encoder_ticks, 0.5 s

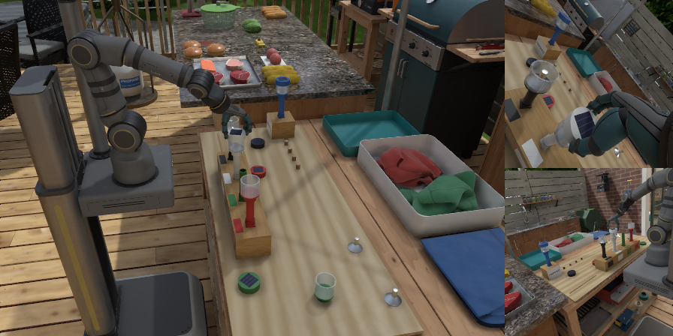R joints 8 -21 -11 133 26 39 -49, 387 -44 257, 1 0 -100, 97 25 1, 51, tips 13 7 105, 21 71 105, 5 71 105. Torso joints 532. Base. Camera 220 -1162 872, 16 82 -55, 98 -19 0
2134,1812,1925,3556,2341,2486,1489,51,13,7,105,21,71,105,5,71,105,532,0,0,2048

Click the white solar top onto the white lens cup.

2150,1794,1944,3492,2305,2562,1542,63,13,-1,104,20,79,105,5,78,105,532,0,0,2048
